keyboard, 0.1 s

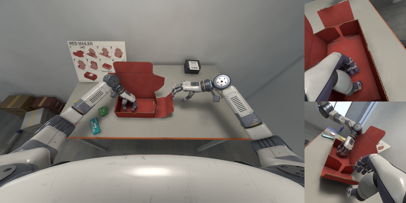R 157 489 364, -41 91 0, -88 -39 28, 52, tips 15 14 124, 21 80 125, 4 80 125, -13 81 121, -27 83 109. L -159 600 345, -19 92 -34, -96 -24 -14, 24, tips 15 -28 125, 22 -66 125, 4 -67 125, -12 -67 121, -28 -69 109. Base. Head 0 56. Camera 1406, 0 83 56, 100 0 0

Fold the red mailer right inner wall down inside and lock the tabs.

R> d8 f6 w1 i2 q3 j1 L> ring 0 -1 -1
